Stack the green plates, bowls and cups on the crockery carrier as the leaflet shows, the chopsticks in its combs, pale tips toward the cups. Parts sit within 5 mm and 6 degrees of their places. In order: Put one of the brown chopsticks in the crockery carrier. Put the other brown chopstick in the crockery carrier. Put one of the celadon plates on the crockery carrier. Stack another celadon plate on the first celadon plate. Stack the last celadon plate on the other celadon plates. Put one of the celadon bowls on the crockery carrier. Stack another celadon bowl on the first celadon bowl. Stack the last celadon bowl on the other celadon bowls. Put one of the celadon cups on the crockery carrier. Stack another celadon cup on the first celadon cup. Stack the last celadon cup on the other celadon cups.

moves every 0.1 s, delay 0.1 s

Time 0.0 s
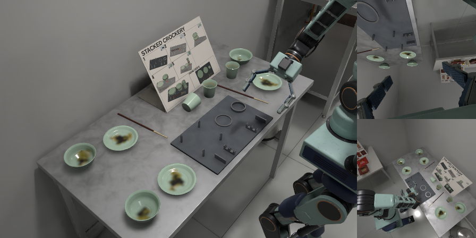C543 R569696484439559447573517434138e635582478

hold
R493505502503498500500
R483513505507494500500
R473518508510491500500
R468519509512490500491
R466518510513489501500
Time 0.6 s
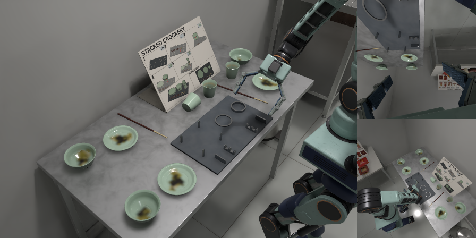C543 R559703487445566449581525446137e629584485

R464516511514489501477
R462513511514490501500
R461511511515489501476
R462510511515489500500
R462510511514489500477
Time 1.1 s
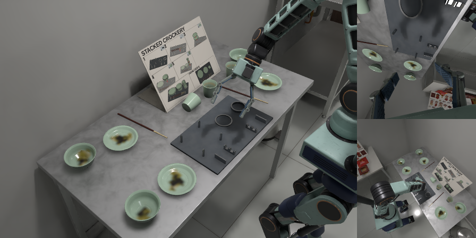C543 R538711493456578456590536473099e617589491

R460509512514489501500
R460509512515489501477
R462508512515489501500
R461507511514489501476
R462508512514490501500
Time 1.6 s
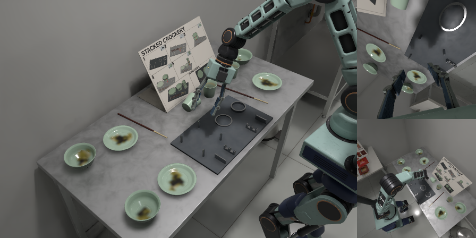C543 R516715500464588470592539504064e601597492

R461508512514489501476
R461508511514489501500
R461508512514489501476
R461508512514489501500
R462510512514489501487
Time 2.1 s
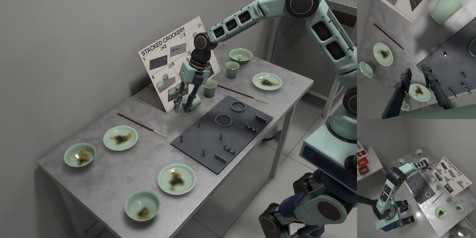C543 R495720506468594486588535534025e585607488

R461511511515489501500
R462511511515489501500
R463512511514489501500
R463515512514488501500
R464518512514488501500
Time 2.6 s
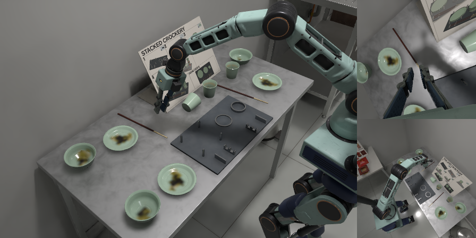C543 R474727512469595504577522560020e569622483

R466520511514489502500
R469524510514489502500
R471528509514489501500
R476529508513490501500
R484526506511491501500
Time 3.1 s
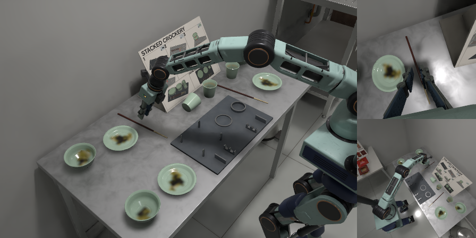C543 R457740517466592521562505579020e558643478

R492518503507494501500
R497509502
R500501501501499501500
hold
R500500500
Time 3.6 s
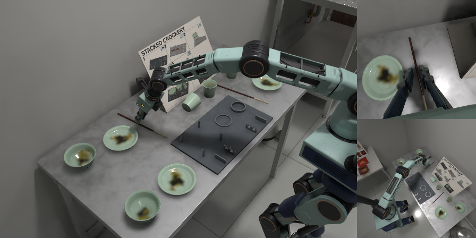C543 R455745518464590525557500582020e557647477

hold
hold
R501507500
R501517499
R500519499
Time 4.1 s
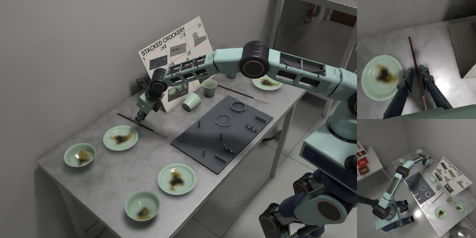C543 R455748518464590525557500582020e556649477

R500511499
R500503500
hold
hold
R500501500500500500480
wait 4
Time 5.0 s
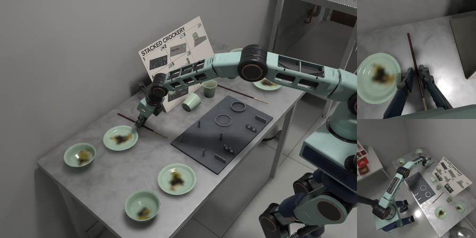C543 R455751518464590525557500582020e556651477

hold
hold
hold
hold
R500500500
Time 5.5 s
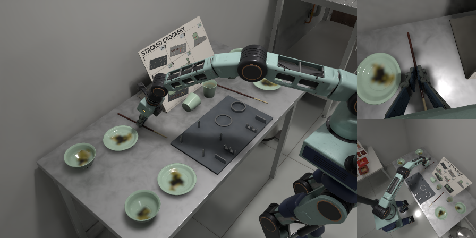C543 R455751518464590525557500582006e556651477

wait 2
R502483500500497500500
R505466499500494500500
R516458496500489500500
R529463494500484499500
R539469492499481499500
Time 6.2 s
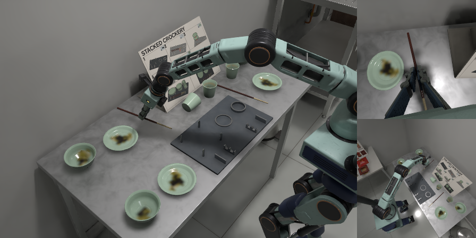C543 R462736516460589519543500590006e563631480

R546477490499481499500
R549485488499481499500
R551490487499481499500
R551494488499481499500
R552496488499480499500
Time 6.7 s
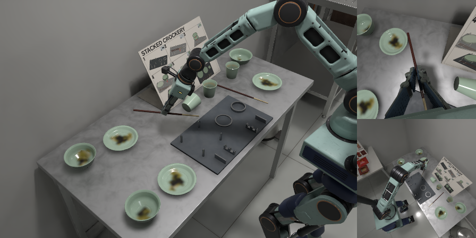C543 R488728510456589504508499600006e585609492

R551498489499480499500
R552500489499481499500
R551501488499481499500
R551503488499481499500
R551504489499481499500
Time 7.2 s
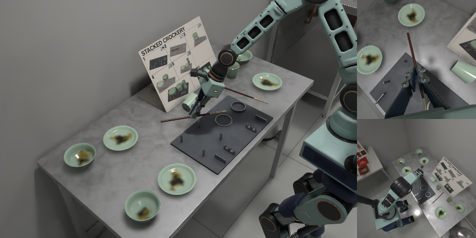C543 R517727503458590489473499596006e607602506

R551505489499481499500
R552508489499480500500
R552510489499480500500
R551513489499481499500
R547517489499482499500
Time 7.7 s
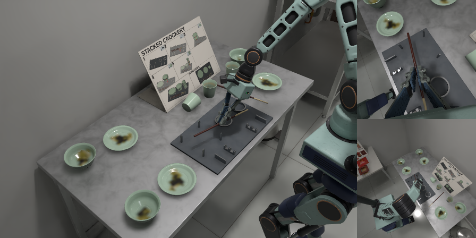C543 R545732497465590475440499580006e628603518

R538521491499484500500
R528521494499487500500
R515514497500492499500
hold
R500500500
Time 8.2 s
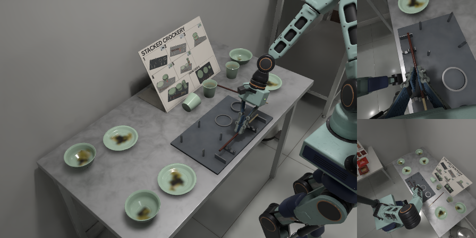C543 R557740494470590467426500567006e633609525

hold
hold
hold
R500511500
R501520500
R500516500
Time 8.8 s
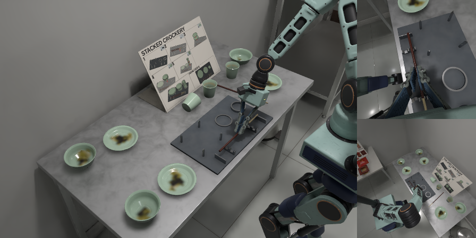C543 R558743494471590467426500567006e631612526

R500506500500501500510
R500501500500501500506
R500500500500500500500
hold
hold
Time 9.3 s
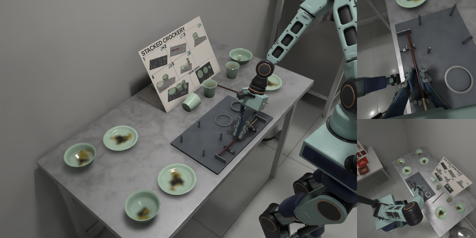C543 R557746494470590467426500567012e630613527

hold
R501490506500503500500
R502481513500507500500
R504483523500512499500
R505492530500516499500
R504497534500518499500
